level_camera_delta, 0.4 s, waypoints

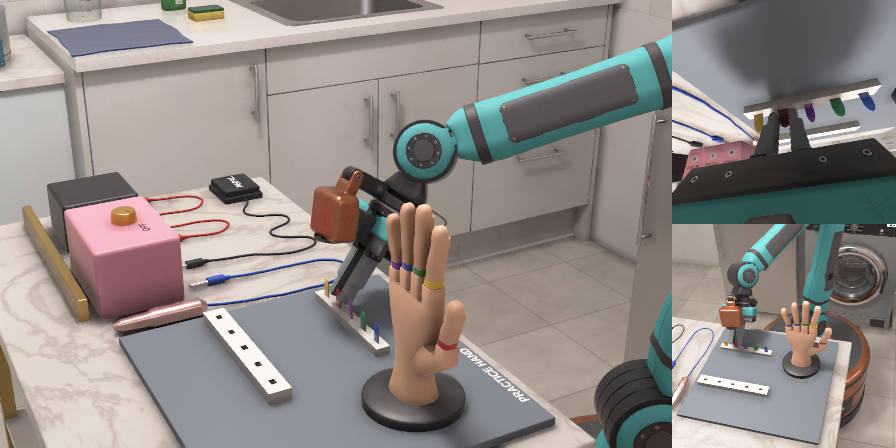R 4 629 1198, -51 82 -26, 45 1 -89, 15. Camera 674, 0 40 92, 100 1 0

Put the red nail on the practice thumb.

R517365463500500500486
